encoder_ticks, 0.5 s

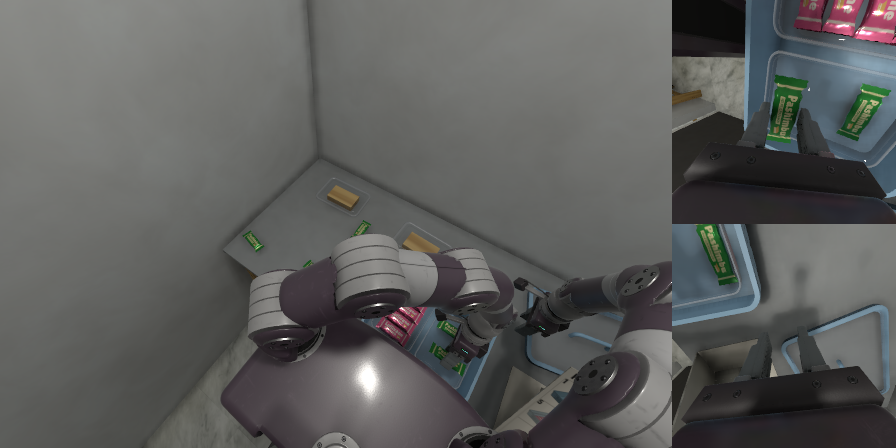R joints 11 48 32 77 -1 23 83, 473 -270 133, 0 -1 -100, 100 -5 0, 38. L joints -48 54 46 50 20 48 -61, 280 -139 102, -37 2 -93, 93 -4 -37, 39. Torso joints 820. Base. Camera 1 39 934, 45 33 -83, 58 -81 0
2170,2595,2411,2925,2033,2307,2993,38,1505,2658,2574,2611,2280,2594,1355,39,820,0,0,2048

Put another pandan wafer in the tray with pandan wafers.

2170,2595,2410,2925,2033,2307,2993,38,1506,2806,2544,2527,2293,2560,1336,37,820,0,0,2048
